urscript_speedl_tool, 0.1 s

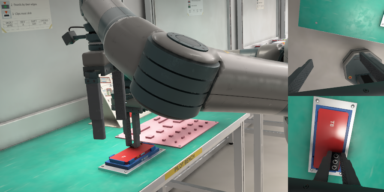R -71 432 1212, 0 100 0, -82 0 57, 24. L -91 230 782, 0 100 0, 27 0 96, 128. Camera 476, -2 22 98, 100 7 0

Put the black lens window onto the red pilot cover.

speedl(in_tool([0.001, 0.003, 0.009, 0.00, 0.00, 0.00]), a=5) # right
rq_move(214) # right
speedl(in_tool([0.000, 0.000, 0.000, 0.00, 0.00, 0.00]), a=5) # left
rq_move(0) # left
